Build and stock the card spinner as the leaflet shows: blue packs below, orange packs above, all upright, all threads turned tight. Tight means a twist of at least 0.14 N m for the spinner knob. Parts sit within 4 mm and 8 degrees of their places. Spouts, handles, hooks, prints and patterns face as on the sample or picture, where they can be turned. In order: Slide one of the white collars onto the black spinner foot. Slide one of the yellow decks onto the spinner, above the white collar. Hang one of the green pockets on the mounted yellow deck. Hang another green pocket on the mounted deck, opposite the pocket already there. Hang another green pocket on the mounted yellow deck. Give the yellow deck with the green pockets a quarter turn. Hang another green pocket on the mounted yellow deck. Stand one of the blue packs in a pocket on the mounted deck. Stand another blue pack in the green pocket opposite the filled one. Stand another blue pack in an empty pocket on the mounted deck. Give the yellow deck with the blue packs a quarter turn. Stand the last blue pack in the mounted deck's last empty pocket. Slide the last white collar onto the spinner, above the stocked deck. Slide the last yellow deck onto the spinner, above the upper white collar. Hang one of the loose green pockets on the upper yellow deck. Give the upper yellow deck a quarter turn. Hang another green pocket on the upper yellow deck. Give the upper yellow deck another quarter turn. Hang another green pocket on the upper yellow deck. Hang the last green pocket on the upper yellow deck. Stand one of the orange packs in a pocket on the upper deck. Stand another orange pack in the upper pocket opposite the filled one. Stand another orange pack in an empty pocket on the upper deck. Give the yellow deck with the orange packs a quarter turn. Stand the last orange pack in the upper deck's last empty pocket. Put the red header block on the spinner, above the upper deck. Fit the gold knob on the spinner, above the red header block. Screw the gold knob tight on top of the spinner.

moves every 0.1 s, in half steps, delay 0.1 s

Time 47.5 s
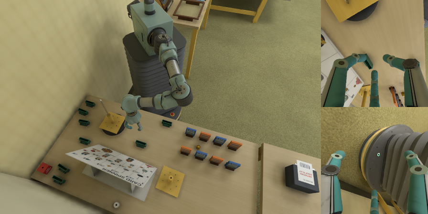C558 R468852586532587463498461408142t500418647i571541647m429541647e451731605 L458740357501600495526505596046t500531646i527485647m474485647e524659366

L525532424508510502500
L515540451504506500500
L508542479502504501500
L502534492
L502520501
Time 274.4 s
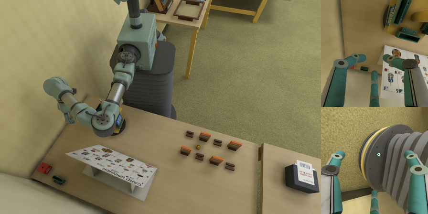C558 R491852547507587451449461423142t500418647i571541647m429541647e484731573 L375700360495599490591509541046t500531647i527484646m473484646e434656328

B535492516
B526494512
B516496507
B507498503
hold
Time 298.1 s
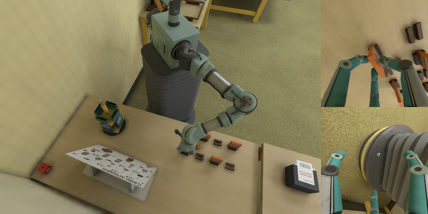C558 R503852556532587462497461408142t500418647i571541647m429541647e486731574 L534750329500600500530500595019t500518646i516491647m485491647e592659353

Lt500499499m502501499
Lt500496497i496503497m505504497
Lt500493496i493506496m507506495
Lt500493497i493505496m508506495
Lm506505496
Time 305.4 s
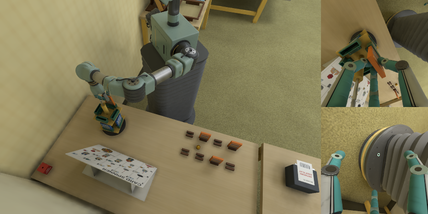C558 R503852556532587462497461408142t500418647i571541647m429541647e487731574 L414706395513599502533494594008t500516646i508493644m493494644e468643361

L508510498505502508500
L509510496503500507500
L508510498502500508500
L507508497502502508500
hold
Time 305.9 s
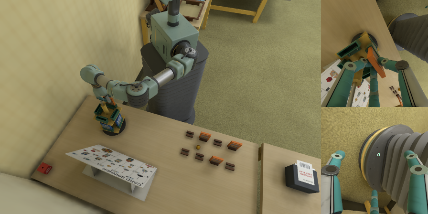C558 R503852556532587462497461408142t500418647i571541647m429541647e487731574 L415709394507600504534494594008t500516646i508493644m493494644e472646357

L503498499500500500500
hold
hold
hold
hold
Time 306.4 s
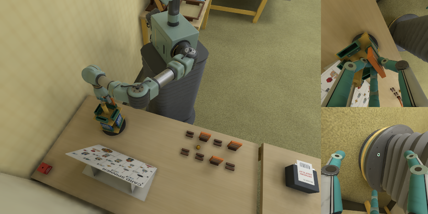C558 R503852556532587462497461408142t500418647i571541647m429541647e487731574 L415709394505600504535494594008t500516646i507493644m493494644e473647356

hold
Li498503499
Lt500497499i499502499m502502499
Lt500501500i501500500m499500500
Lt500502500i501499500m498499500
Lt500503500i503498500m497499500
Lt500503499i504498500m496498500
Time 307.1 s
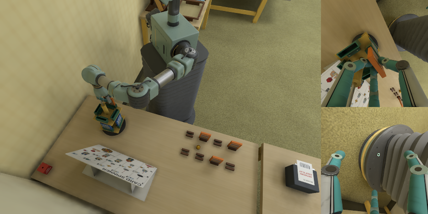C558 R503852556532587462497461408142t500418647i571541647m429541647e487731574 L415709394505600504535494594011t500519647i508493644m492493644e473647356

Lt500506500i508497501m492496501
Lt500504500i509497502m491496502
Li508497502m492497502
hold
Li503499501m497499501
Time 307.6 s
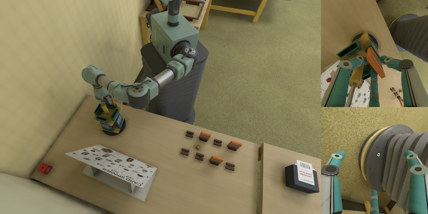C558 R503852556532587462497461408142t500418647i571541647m429541647e487731574 L415709394505600504535494594027t500524646i517489645m482489646e473647356

hold
L503496499
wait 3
L503478499t500502500i502499500m498499500
L505460499
L521442496500500500500
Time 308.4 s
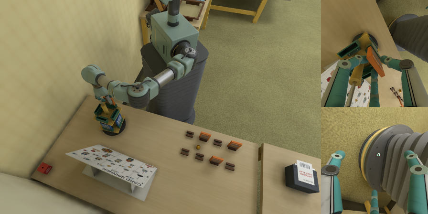C558 R503852556532587462497461408142t500418647i571541647m429541647e487731574 L415707394505600504535494594033t500525646i521488646m479487647e473646356

L544440493
L575438487
L604444478499500502500
L624462464
L630484449499498502500
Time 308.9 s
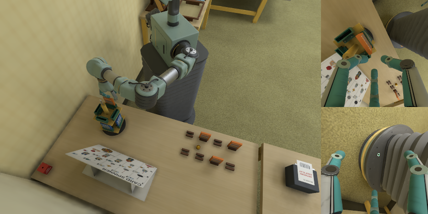C558 R503852556532587462497461408142t500418647i571541647m429541647e487731574 L432694390504600504535495594035t500526646i522487646m478487647e487637347

L627508436
L620526427
L613538423
L609544423
L601546427
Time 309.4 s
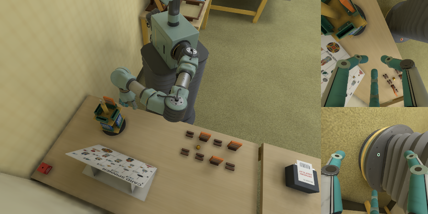C558 R503852556532587462497461408142t500418647i571541647m429541647e487731574 L457698376503600504534495594035t500526646i522487646m478487647e511641336

L591542433
L581540439
L576538443498500499500
L575538444
L570534449
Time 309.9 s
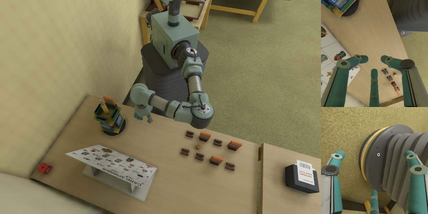C558 R503852556532587462497461408142t500418647i571541647m429541647e487731574 L477709361504600504534495594035t500526646i522487646m478487647e537648332

L549522464
hold
hold
L499498502
hold
